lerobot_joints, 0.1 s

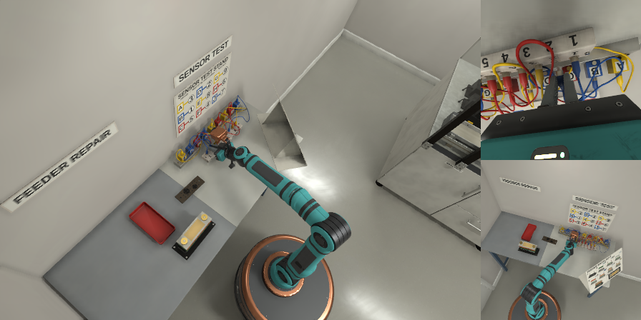R joints 14 0 114 68 17 -76, 806 -130 65, 87 5 -49, -6 100 0, 13. Camera 302 538 1339, 22 -48 -85, -77 -62 15
{"j1.pos": 14.5, "j2.pos": 0.0, "j3.pos": 113.6, "j4.pos": 68.0, "j5.pos": 17.0, "j6.pos": -76.3, "grip.pos": 12}

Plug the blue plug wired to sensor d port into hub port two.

{"j1.pos": 14.7, "j2.pos": 0.1, "j3.pos": 114.2, "j4.pos": 70.3, "j5.pos": 16.8, "j6.pos": -78.7, "grip.pos": 0}
